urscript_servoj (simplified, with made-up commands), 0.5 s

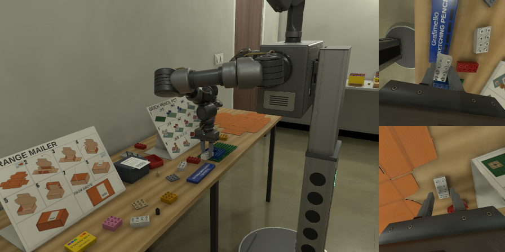R joints 88 29 -123 70 -58 9 -39, 599 -333 58, 0 -1 -100, 12 99 -1, 39. L joints 85 20 -116 123 -69 -19 96, 370 156 71, 0 0 -100, 100 -7 0, 30. Torso joints 764. Base. Camera -220 1250 633, 50 -80 -32, -85 -52 -3
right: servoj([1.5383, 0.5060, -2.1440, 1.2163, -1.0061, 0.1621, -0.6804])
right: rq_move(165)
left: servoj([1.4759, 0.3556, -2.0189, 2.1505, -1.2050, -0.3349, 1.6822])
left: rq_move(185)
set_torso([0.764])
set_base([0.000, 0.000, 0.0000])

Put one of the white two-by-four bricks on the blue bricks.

right: servoj([1.5382, 0.5062, -2.1438, 1.2171, -1.0059, 0.1617, -0.6800])
left: servoj([1.4483, 0.0152, -1.9760, 1.9128, -1.2263, -0.2474, 1.8476])
left: rq_move(255)
set_base([0.000, 0.000, 0.0003])
